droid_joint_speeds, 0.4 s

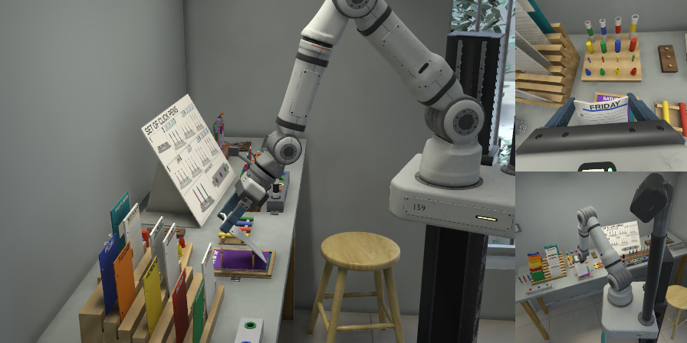R joints 51 38 124 -2 -23 10, 418 -440 904, 41 -49 -76, -84 -54 -10, 95. Torso joints 554. Base. Camera 1723 303 1531, -85 -43 -32, -45 89 0

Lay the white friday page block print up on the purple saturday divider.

[0.06, 0.07, -0.31, 0.14, 0.75, 0.31, 0.15, 0.000, 0.000, 0.000, 0.000]
